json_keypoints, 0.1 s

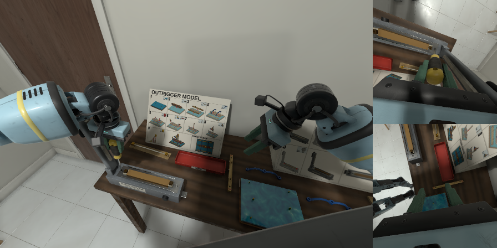R 391 -275 271, 22 41 -88, 89 -46 0, 50. L 498 172 227, 7 14 -99, 34 93 16, 33. Base. Head -10 41. Camera 108 -15 642, 74 -14 -66, -18 -98 0
{"right": {"points": [364.2, -324.6, 377.0, 359.4, -259.0, 270.6, 421.8, -291.8, 270.9]}, "left": {"points": [489.7, 155.0, 345.8, 506.7, 196.4, 231.4, 489.0, 147.5, 223.2]}, "base": [0.0, 0.0, 0.000], "head": [-0.182, 0.715]}

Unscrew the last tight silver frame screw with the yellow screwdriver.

{"right": {"points": [364.3, -324.6, 376.7, 359.5, -259.0, 270.3, 421.9, -291.7, 270.6]}, "left": {"points": [489.6, 157.2, 342.8, 497.8, 183.8, 225.7, 498.5, 164.0, 222.9]}, "base": [-0.1, 0.2, 0.000], "head": [-0.183, 0.714]}
